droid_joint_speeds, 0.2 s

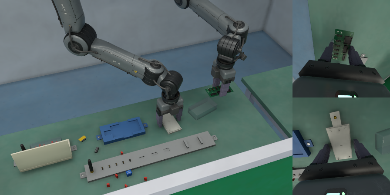R joints -3 -1 -58 74 10 -74 43, 228 66 15, 0 0 -100, -9 100 0, 76. L joints -29 0 20 114 -70 -80 -38, 213 290 112, 0 0 -100, 100 0 0, 49. Torso joints 651. Base. Camera 992 -277 969, -68 22 -70, 32 95 -1

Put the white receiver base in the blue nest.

[0.00, 0.00, 0.00, 0.00, 0.00, 0.00, 0.00, 0.40, 0.00, 0.00, 0.00, 0.00, 0.00, 0.00, 0.00, 0.52, 0.000, 0.000, 0.000, 0.00]
